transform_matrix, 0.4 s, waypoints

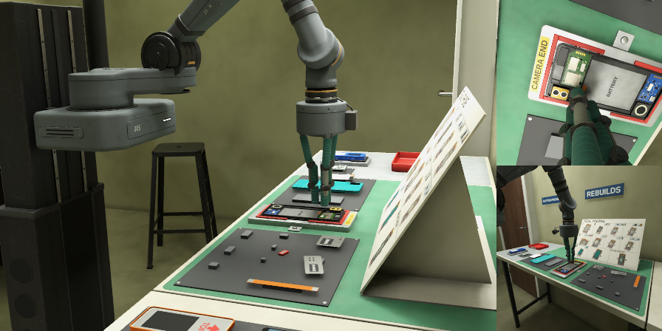R 539 53 40, 1 0 -100, -50 -87 0, 14. Base. Camera 781 -1026 358, -34 91 -22, 94 34 -3
matrix: 0.867 -0.497 0.012 0.539 -0.497 -0.867 -0.002 0.053 0.012 -0.004 -1.000 0.040; gripper: 0.014
base: 0.000 0.000 0.000

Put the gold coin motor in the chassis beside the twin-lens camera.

matrix: 0.867 -0.497 0.000 0.539 -0.497 -0.867 -0.001 0.052 0.000 0.001 -1.000 0.031; gripper: 0.011
